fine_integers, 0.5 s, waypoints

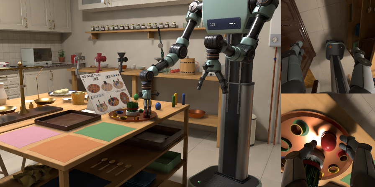R 505 -297 800, 0 0 -100, 59 81 0, 59, tips 0 -38 145, 12 38 147, -12 37 147. L 512 176 1006, 0 0 -100, 0 -100 0, 126, tips 0 75 145, 12 -74 147, -12 -74 147. Base. Camera 1692 907 1226, -68 -72 -18, -73 69 0
50483,-29671,79992,-9666,-29877,-20,5886,0,-3848,14548,1151,3759,14650,-1152,3738,14651,51159,17594,100648,-31414,-6,32,12610,0,7513,14545,1152,-7409,14653,-1151,-7409,14653,0,0,0

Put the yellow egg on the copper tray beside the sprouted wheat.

50483,-29671,81992,-9692,-29910,-34,6054,0,-3915,14549,1152,3849,14651,-1151,3828,14651,51194,17558,100636,-31422,-4,20,12610,0,7516,14544,1152,-7410,14652,-1152,-7410,14652,8,6,-1
